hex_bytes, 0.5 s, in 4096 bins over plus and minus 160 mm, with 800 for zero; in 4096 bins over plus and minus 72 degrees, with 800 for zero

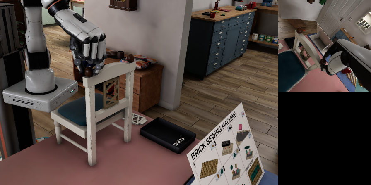R -150 314 814, 0 100 -1, 97 0 -25, 11, tips 18 45 176, 23 90 178, 10 63 98, -14 58 88, -31 58 79. Base. Camera 1460, 2 44 90, 100 -5 0

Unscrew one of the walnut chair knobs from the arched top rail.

800800800800800800FFF7B184F8028677BB7FA800800800800800800800800800800800800
